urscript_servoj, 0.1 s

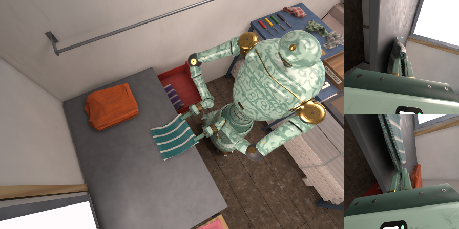R joints 69 29 -121 104 9 -98 62, 507 -136 856, 94 1 -34, 34 0 94, 6. L joints 64 11 -119 90 14 -109 66, 506 38 854, 97 0 -24, 24 0 97, 5. Torso joints 360. Base. Camera 785 198 1996, -18 -32 -93, -88 47 1
servoj([1.2001, 0.5112, -2.1116, 1.8124, 0.1501, -1.7139, 1.0790]) # right
rq_move(242) # right
servoj([1.1130, 0.1994, -2.0780, 1.5756, 0.2386, -1.9063, 1.1529]) # left
rq_move(242) # left
set_torso([0.360])
set_base([0.000, 0.000, 0.0000])

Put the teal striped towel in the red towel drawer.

servoj([1.2771, 0.5378, -2.1020, 1.8886, 0.2307, -1.7051, 1.0333]) # right
rq_move(248) # right
servoj([1.1938, 0.2403, -2.0259, 1.6884, 0.3554, -1.8722, 1.0589]) # left
rq_move(248) # left
set_base([0.000, 0.000, 0.0001])
